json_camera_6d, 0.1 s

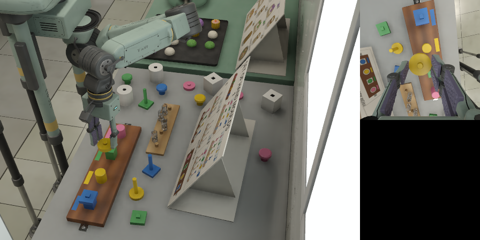R -208 54 1254, -2 79 61, -91 -27 32, 43. Base. Camera 1081, -2 -72 -69
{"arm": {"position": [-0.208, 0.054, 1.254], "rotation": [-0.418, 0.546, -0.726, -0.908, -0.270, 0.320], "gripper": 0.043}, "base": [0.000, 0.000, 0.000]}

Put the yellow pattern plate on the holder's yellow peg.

{"arm": {"position": [-0.230, 0.091, 1.278], "rotation": [-0.419, 0.540, -0.730, -0.908, -0.273, 0.318], "gripper": 0.038}, "base": [0.000, 0.000, 0.000]}
